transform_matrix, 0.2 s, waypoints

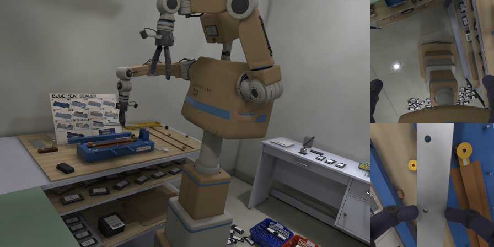R 307 -496 148, -1 0 -100, 10 100 0, 29, tips 0 -24 131, 0 22 130. L 342 60 523, 0 0 -100, 0 -100 0, 126, tips 0 75 146, 0 -74 147. Base. Camera 720 943 600, -49 -83 -25, -87 47 15
right matrix: -0.995 0.095 -0.009 0.307 0.095 0.995 -0.001 -0.496 0.008 -0.001 -1.000 0.148; gripper: 0.029; thumb: 0.000 -0.024 0.131; index: 0.000 0.022 0.130
left matrix: 1.000 0.000 -0.003 0.342 0.000 -1.000 0.003 0.060 -0.003 -0.003 -1.000 0.523; gripper: 0.126; thumb: 0.000 0.075 0.146; index: 0.000 -0.074 0.147
base: 0.000 0.000 0.000

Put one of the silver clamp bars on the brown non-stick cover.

right matrix: -0.995 -0.097 -0.006 0.344 -0.097 0.995 0.002 -0.464 0.006 0.002 -1.000 0.139; gripper: 0.014; thumb: 0.000 -0.012 0.124; index: 0.000 0.003 0.120
left matrix: 1.000 0.000 -0.002 0.342 0.000 -1.000 0.002 0.059 -0.002 -0.002 -1.000 0.524
